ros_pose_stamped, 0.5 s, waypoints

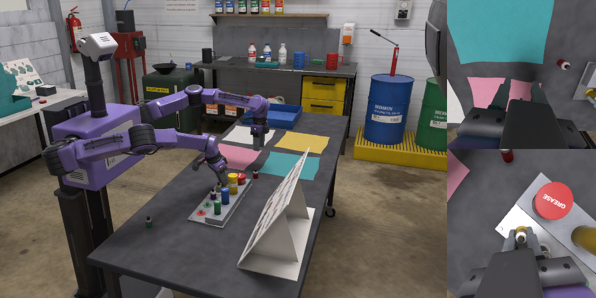R 479 233 32, 22 26 -94, 78 -63 0, 23. L 564 487 107, 0 0 -100, -15 -99 0, 44. Base. Camera 1033 -1098 817, -35 85 -40, 93 37 -2
right_pose: {position: {x: 0.4793, y: 0.2326, z: 0.0316}, orientation: {x: -0.889, y: -0.424, z: -0.158, w: 0.073}}
right_gripper: {position: 0.0228}
left_pose: {position: {x: 0.5636, y: 0.4875, z: 0.1070}, orientation: {x: 0.997, y: -0.077, z: 0.000, w: 0.000}}
left_gripper: {position: 0.0438}
base: {forward: 0.0000, left: 0.0000, turn_left: 0.000}

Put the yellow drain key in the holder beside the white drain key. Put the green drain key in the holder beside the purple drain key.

right_pose: {position: {x: 0.4793, y: 0.2328, z: 0.0314}, orientation: {x: -0.889, y: -0.424, z: -0.158, w: 0.073}}
right_gripper: {position: 0.0378}
left_pose: {position: {x: 0.5638, y: 0.4876, z: 0.1070}, orientation: {x: 0.997, y: -0.077, z: 0.000, w: 0.000}}
base: {forward: 0.0001, left: 0.0000, turn_left: 0.000}
